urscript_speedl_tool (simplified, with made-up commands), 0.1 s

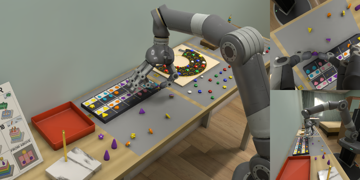R 131 857 1188, -1 95 -32, -97 -8 -21, 17, tips 0 -22 158, 30 113 166, 0 19 160, -30 113 166. Base. Camera 939, 3 59 81, 100 -5 0

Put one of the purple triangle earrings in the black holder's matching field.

speedl(in_tool([-0.009, -0.002, -0.006, -0.37, -0.37, 1.39]), a=5)
rq_move(251)
set_thumb([0.000, 0.000, 0.000])
set_index([0.000, 0.000, 0.000])
set_middle([0.000, 0.000, 0.000])
set_ring([0.000, 0.000, 0.000])
set_base([0.000, 0.000, 0.00])
